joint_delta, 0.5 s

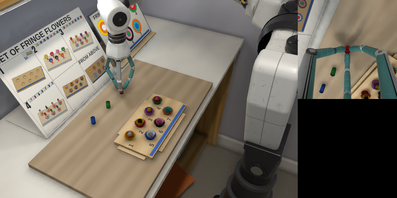R joints 100 33 -104 91 -85 79 54, 542 -76 51, 0 0 -100, -100 -5 0, 11, tips 0 -12 199, 11 6 199, -10 6 199. Torso joints 313. Base. Camera 10 626 756, 38 -65 -66, -86 -51 0

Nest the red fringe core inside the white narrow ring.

R532489519572518526581489t500503500i495497498m505497498
